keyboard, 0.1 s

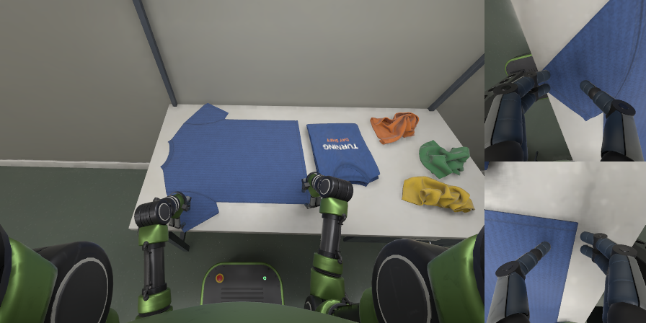R 272 782 325, 0 100 0, 20 0 -98, 45, tips 0 -32 146, 12 31 147, -12 31 147. L -232 783 246, 0 100 0, 32 0 95, 45, tips 0 32 145, 12 -31 146, -12 -31 146. Base. Head 0 57. Camera 1623, 0 84 54, 100 0 0

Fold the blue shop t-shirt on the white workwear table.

R> a1 f5 x1 L> d1 f4
